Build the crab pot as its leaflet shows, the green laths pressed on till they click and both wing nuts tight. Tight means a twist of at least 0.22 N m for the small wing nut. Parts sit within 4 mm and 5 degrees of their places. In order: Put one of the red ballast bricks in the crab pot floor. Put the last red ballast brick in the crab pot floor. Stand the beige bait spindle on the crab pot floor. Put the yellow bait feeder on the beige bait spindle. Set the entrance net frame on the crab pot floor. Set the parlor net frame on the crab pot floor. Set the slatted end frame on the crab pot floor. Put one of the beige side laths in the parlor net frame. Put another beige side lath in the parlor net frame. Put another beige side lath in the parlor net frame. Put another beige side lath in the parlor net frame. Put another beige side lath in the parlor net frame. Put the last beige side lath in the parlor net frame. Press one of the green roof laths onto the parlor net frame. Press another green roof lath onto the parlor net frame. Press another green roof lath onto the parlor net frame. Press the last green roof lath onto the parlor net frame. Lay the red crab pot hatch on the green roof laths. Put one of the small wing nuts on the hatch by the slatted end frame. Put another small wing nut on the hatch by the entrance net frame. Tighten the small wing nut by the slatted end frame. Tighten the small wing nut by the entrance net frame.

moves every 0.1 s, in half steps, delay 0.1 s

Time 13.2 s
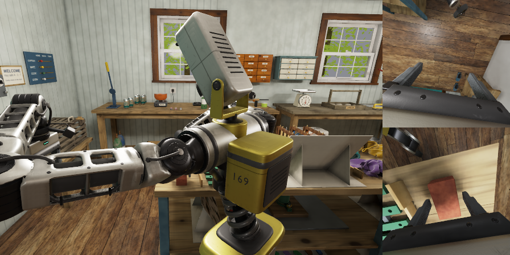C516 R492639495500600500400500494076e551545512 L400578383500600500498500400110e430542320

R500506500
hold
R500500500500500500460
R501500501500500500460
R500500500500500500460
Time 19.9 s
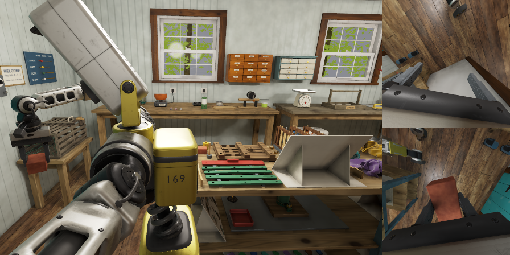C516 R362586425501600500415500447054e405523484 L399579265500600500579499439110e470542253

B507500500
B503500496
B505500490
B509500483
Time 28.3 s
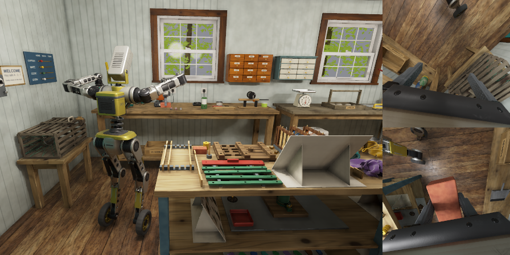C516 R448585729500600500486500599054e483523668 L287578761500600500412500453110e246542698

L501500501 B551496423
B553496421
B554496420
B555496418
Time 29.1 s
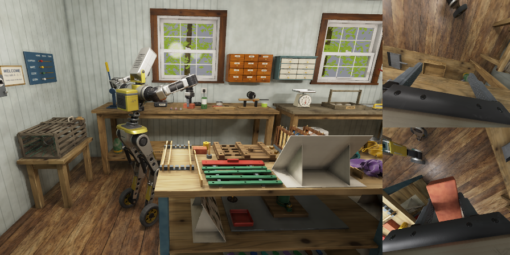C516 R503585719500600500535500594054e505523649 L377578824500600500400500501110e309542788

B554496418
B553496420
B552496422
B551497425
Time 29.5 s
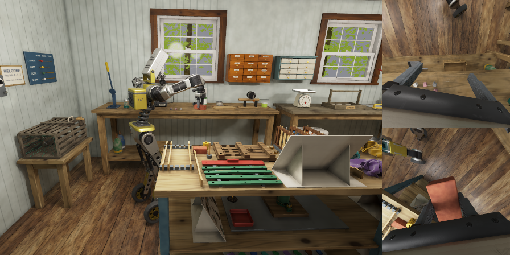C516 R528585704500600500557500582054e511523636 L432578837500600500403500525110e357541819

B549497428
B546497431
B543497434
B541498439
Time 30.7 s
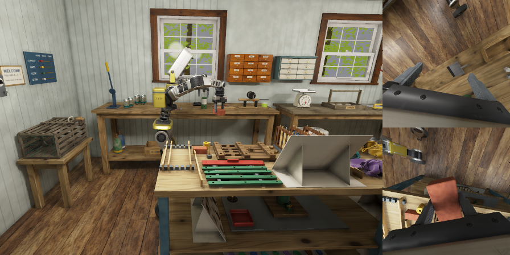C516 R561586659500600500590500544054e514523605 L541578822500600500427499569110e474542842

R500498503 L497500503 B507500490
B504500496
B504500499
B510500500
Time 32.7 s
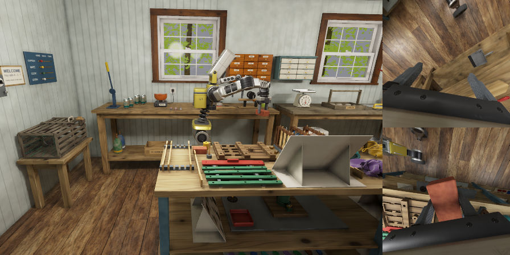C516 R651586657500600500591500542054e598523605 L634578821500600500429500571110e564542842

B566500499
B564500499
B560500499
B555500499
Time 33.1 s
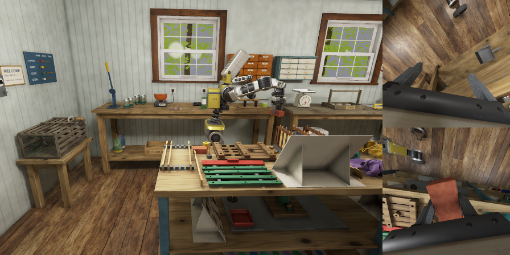C516 R680586657500600500591500542054e627523605 L664578820500600500430500571110e594542842

B550500499
B545500499
B539500499
B532500500
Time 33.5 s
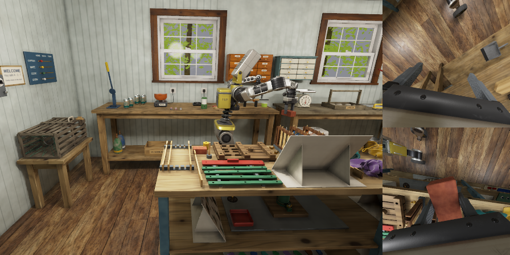C516 R701586657500600500591500541054e650523604 L686578820500600500430500571110e617542842

B526500500
B519500500
B512500500
hold
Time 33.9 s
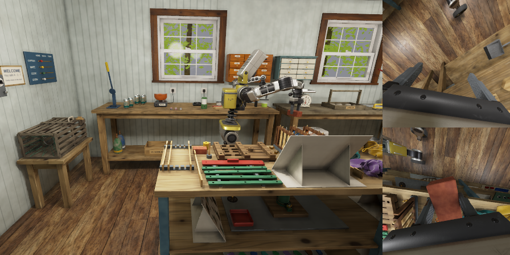C516 R712586657500600500591500541054e662523604 L696578820500600500430500571110e629542842

hold
hold
hold
hold
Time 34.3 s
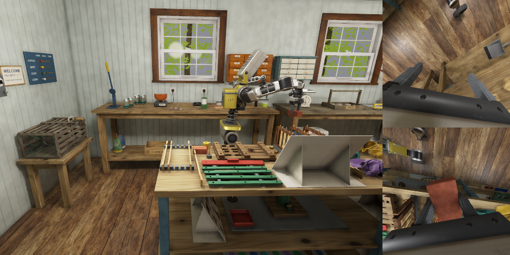C516 R712586657500600500591500541054e663523604 L696578820500600500430500571110e630542842

hold
hold
B500500498
B500500494
B500500487
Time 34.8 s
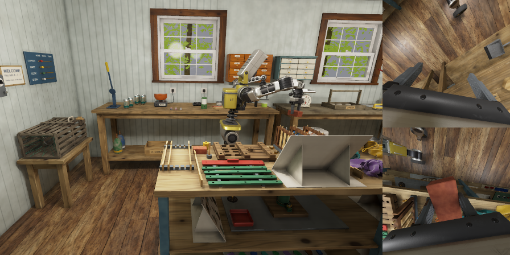C516 R711586656500600500591500541054e662523604 L697578820500600500430500572110e631542841

B500500480
B500500473
R499498499 L501500499 B500500467
B500500461
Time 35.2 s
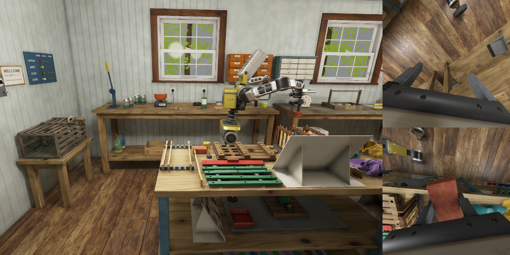C516 R707586649500600500594500535054e656523601 L704578813500600500435500576110e638542840

B500500455
B500500449
B500500443
B500500439
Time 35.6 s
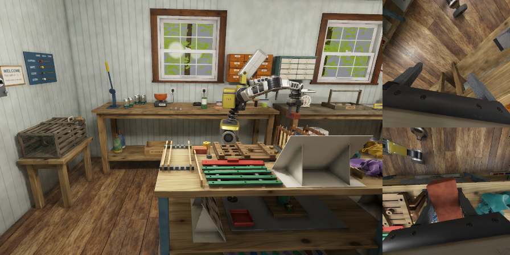C516 R697586635500600500598500521054e640523595 L718578798500600500447500585110e655542834

R499498499 B500500435
B500500430
L501500499 B500500426
B500500424
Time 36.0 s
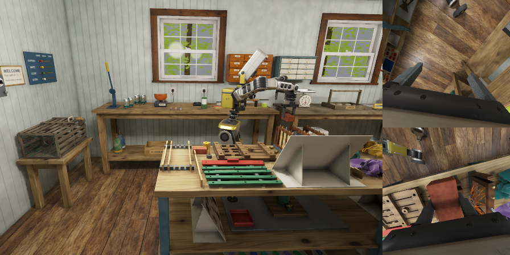C516 R679586618500600500600500500054e616523591 L733578773500600500466500594110e678542822

B500500422
B500500420
B500500418
B500500417
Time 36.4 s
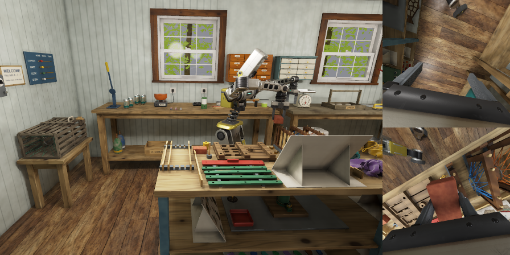C516 R653586603500600500597500476054e586523592 L744578740500600500489500599110e703542801

B500500417
B500500417
B500500418
B500500420
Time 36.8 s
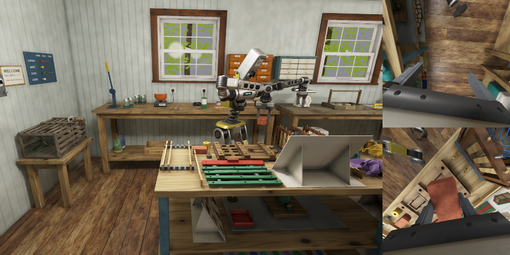C516 R624586594500600500588500452054e556524601 L746578704500600500515499599110e722542774

B500500422
B500500425
L499498501 B500500428
B500500431
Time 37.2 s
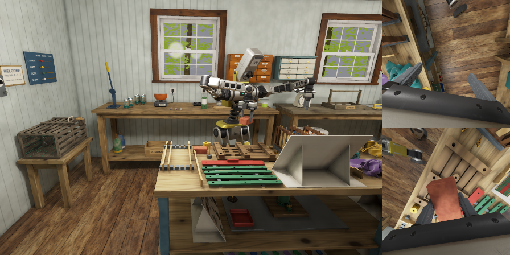C516 R595586594500600500574500432054e530524616 L740578671500600500538499593110e733542744

B500500435
B500500440
B500500445
B500500450
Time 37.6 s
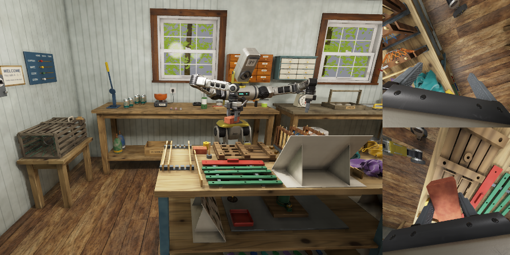C516 R572586598500600500559500419054e512524633 L729578646500600500555499583110e737542718

L501500501 B500500456
B500500462
R503496500 B500500469
L501500501 B500500475
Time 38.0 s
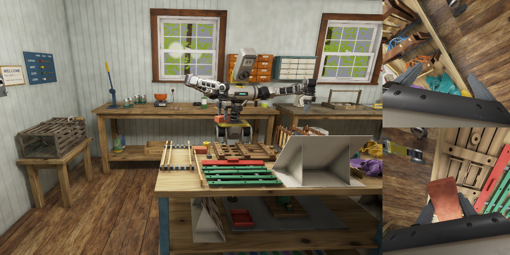C516 R558586603500600500548500412054e502524647 L719578631500600500566500575110e736542700

B500500482
B500500488
L502500504
B508500499
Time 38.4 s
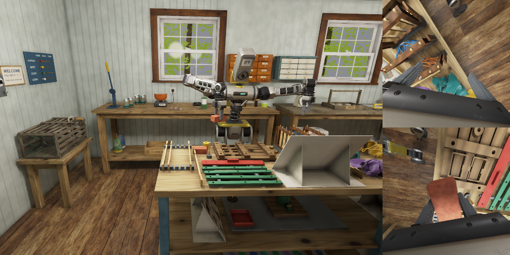C516 R552586606500600500544500410054e499523653 L715578625500600500569500572110e735542692

B522500501
L500502494 B533500501
R501502493 L500504492 B534500500
B523500500
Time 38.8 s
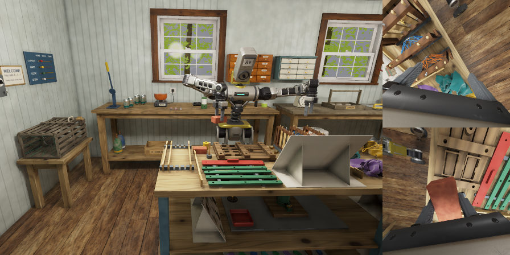C516 R553586595500600500544500410054e499523645 L716578615500600500569500572110e736542685

hold
hold
hold
hold
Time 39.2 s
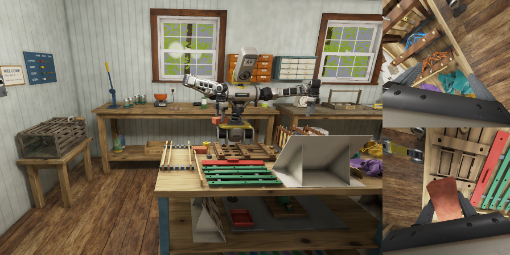C516 R553585592500600500544500410054e499523639 L716578612500600500569500572110e736542678

hold
hold
hold
R509506502500506500500
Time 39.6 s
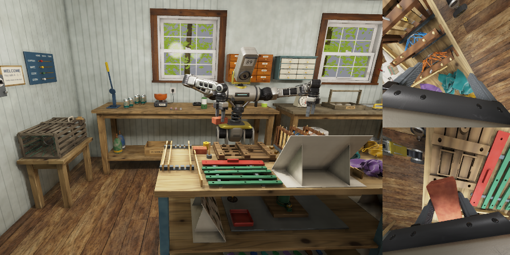C516 R553586592500600500544500410054e499523639 L716578612500600500569500572110e736542679

R522520506500512500500
R534544510500520500500
R543566512500526500500
R549586515500530500500
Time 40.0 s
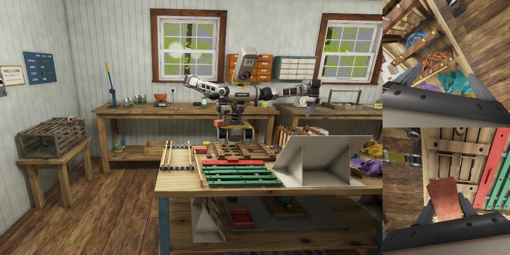C516 R560595594500600500531500405054e503525635 L716578612500600500569500572110e736542679

R550596513500532500500e539522457
R547600513500528500500e543526455
R542596513499524499500e542532460
R529582510499518499500
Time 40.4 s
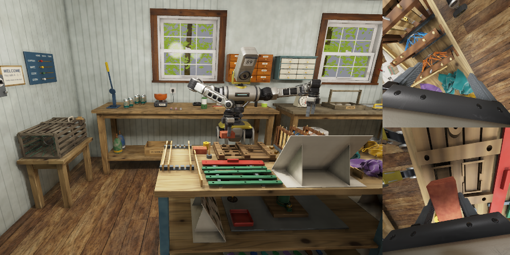C516 R570618596500600500509500400054e512531625 L716578612500600500569500572110e736542679

R517564505500510500500
R507542501500504500500
R501524501e498520496
R500510500
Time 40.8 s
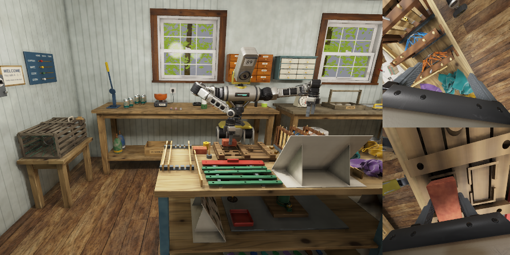C516 R573628597500600500505500400054e515536622 L716578612500600500569500572110e736542679

hold
hold
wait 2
R500500500500502500500
R500502500
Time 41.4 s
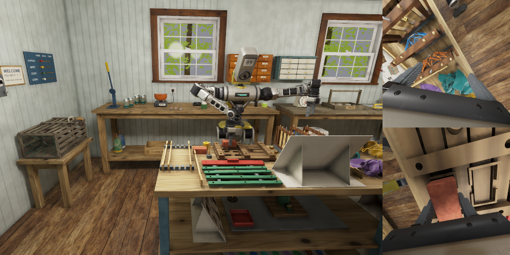C516 R573629597500600500505500400054e515538621 L716578612500600500569500572110e736542679

R500506500
R500506500
R500506500
R500508500
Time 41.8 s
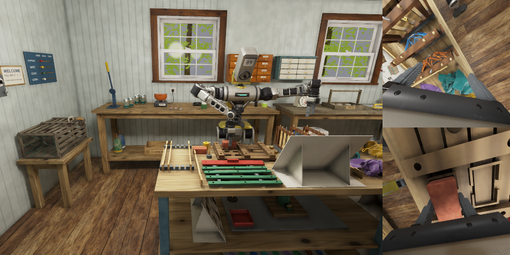C516 R573631597500600500504500400054e515539621 L716578612500600500569500572110e736542679

R500508500
R500506500
R501506501
R501506501500500500515
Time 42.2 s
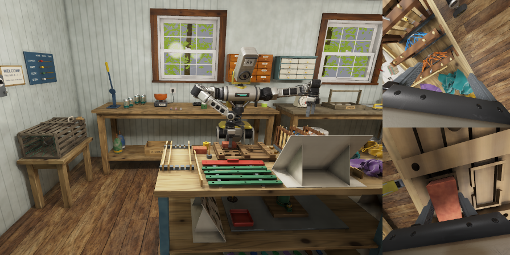C516 R573633597500600500504500400054e516540621 L716578612500600500569500572110e736542679

R500502500
hold
hold
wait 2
R500484500
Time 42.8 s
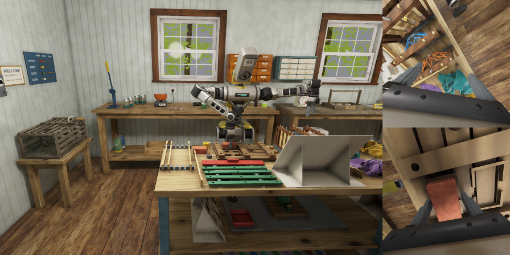C516 R573633597500600500504500400069e516541620 L716578612500600500569500572110e736542679

R497466500
R483450498
R464442495
R430452488
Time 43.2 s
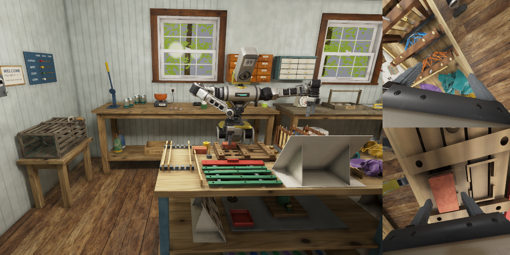C516 R570625597500600500504500400069e513537623 L716578612500600500569500572110e736542679

R400470482500502500510e424504558
R384488479e421522563
R380496478e432522563
R380504478500502500500e446524557
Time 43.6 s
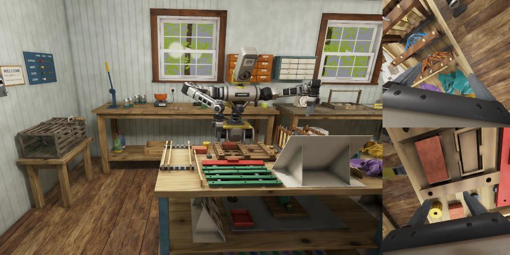C516 R548619593501600500503500400079e498537635 L716578612500600500569500572110e736542679

R384510479e456530552
R400520482500502503500
R421526486
R454528491
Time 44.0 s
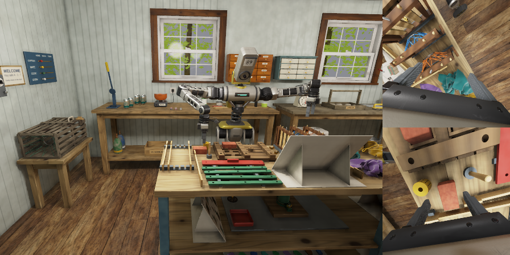C516 R524622589500600500501500400079e488543646 L716578612500600500569500572110e736542679

R484528497
R499518499
hold
hold
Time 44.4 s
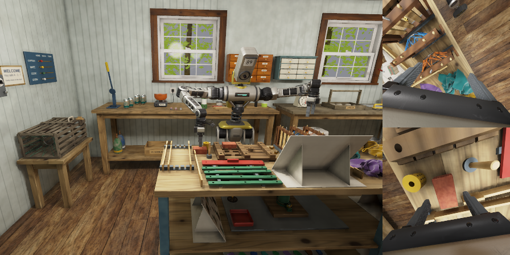C516 R521627588500600500501500400079e488545646 L716578612500600500569500572110e736542679

hold
R499516501500500500496
R496532502
R497542500500502500500
R500542500
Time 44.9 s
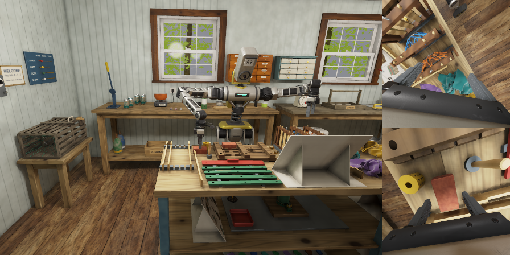C516 R520631588500600500501500400075e488547646 L716578612500600500569500572110e736542679

R500538500
R500530500
R500516500
R500506500
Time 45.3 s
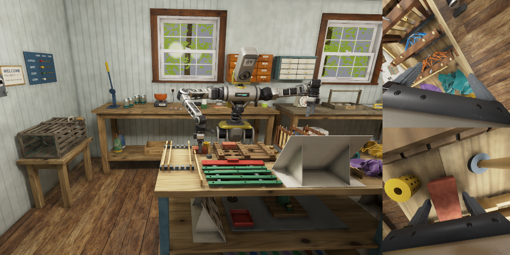C516 R520639588500600500501500400075e489549644 L716578612500600500569500572110e736542679

hold
R500500500500500500460
R500498500500500500460
R500498500500500500460
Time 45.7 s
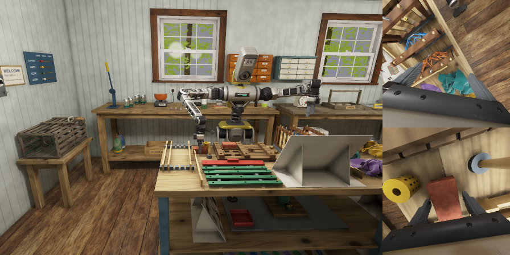C516 R520639588500600500501500400061e489550643 L716578612500600500569500572110e736542679

R500500500500500500460
R500500500500500500490
R500500500500500500490
R500500500500500500490
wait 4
R500482500
R500462500
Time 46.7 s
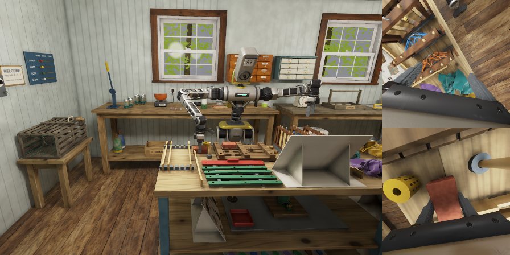C516 R520639589499600500501500400054e489550644 L716578612500600500569500572110e736542679

R503434497
R507412498e492470515
R526398492e500460506
R552400485500498500500e516464482
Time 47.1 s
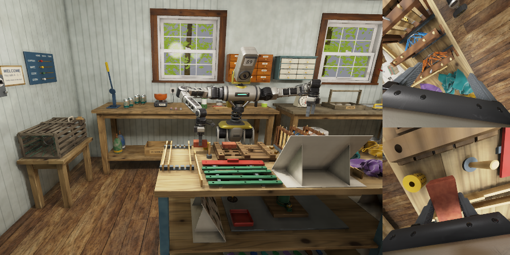C516 R521624588500600500500500400054e487546647 L716578612500600500569500572110e736542679

R581422476e533466460
R603448469500498500500e552468439
R613474467e566476430
R619494467500498500500
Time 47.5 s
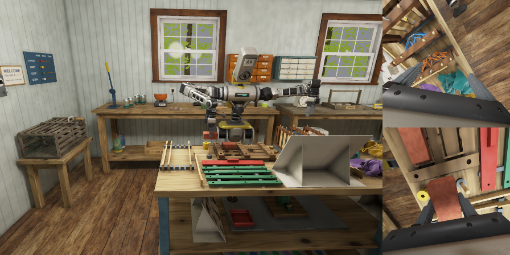C516 R540609582499600500502500400054e494538639 L716578612500600500569500572110e736542679

R617514466
R612532469499498499500
R598550472499498499500
R577560478
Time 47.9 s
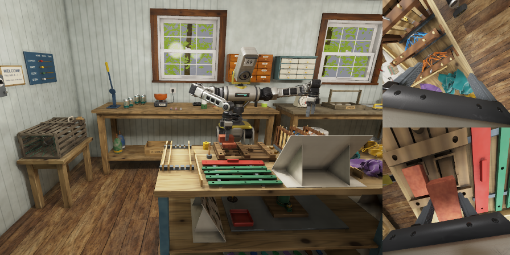C516 R565614575499600500503500400054e512538623 L716578612500600500569500572110e736542679

R545558486
R519550493499498499500
R503538497
R499524499
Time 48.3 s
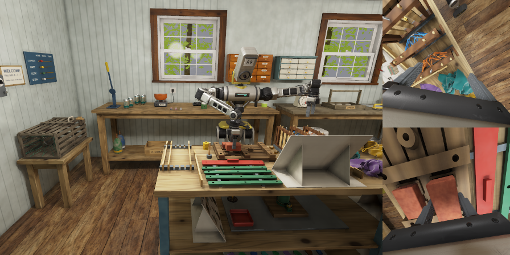C516 R574627572500600500504500400054e523546616 L716578612500600500569500572110e736542679

R500510500
hold
hold
hold
R497498500
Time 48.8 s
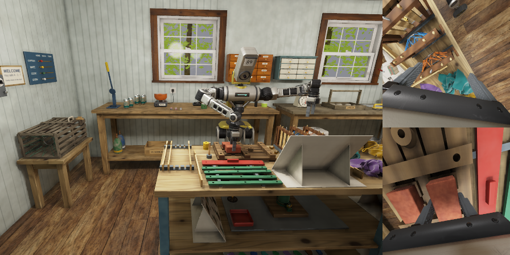C516 R574629572500600500504500400054e523547616 L716578612500600500569500572110e736542679

R496498499
R496502499500502500500e504492498
R497506500e506498497
R500506500500500500500
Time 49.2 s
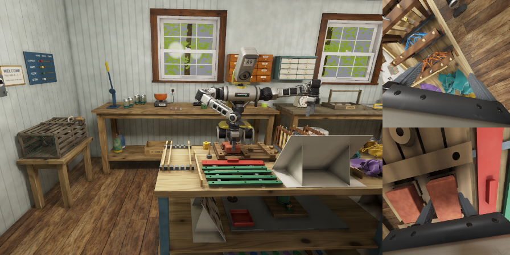C516 R573629572499600500504500400054e523547616 L716578612500600500569500572110e736542679

R499508501
R500508500
R500508500
R500506500
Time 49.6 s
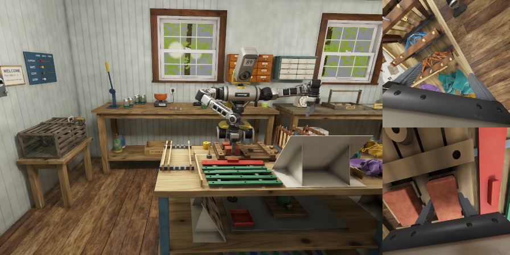C516 R573632572500600500504500400054e524548616 L716578612500600500569500572110e736542679

R500506500
R500506500500500500515
hold
hold
